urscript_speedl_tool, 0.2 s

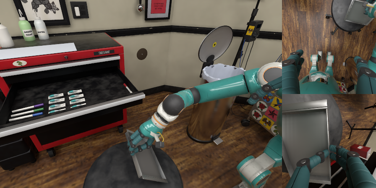R -18 492 348, -56 81 -18, -76 -59 -26, 0, tips 0 -7 144, 12 7 146, -12 7 146. L 328 220 242, 0 100 0, -44 0 90, 126, tips 0 75 145, 12 -74 147, -12 -74 147. Camera 1105, 1 56 83, 100 -2 0

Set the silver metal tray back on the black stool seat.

speedl(in_tool([-0.005, -0.006, 0.116, 0.68, -0.03, -0.02]), a=5) # right
rq_move(255) # right
set_thumb([0.000, 0.000, 0.000]) # right
set_index([0.000, 0.000, 0.000]) # right
set_middle([0.000, 0.000, 0.000]) # right
speedl(in_tool([0.000, 0.000, 0.000, 0.00, 0.00, 0.00]), a=5) # left
rq_move(0) # left
set_thumb([0.000, 0.000, 0.000]) # left
set_index([0.000, 0.000, 0.000]) # left
set_middle([0.000, 0.000, 0.000]) # left
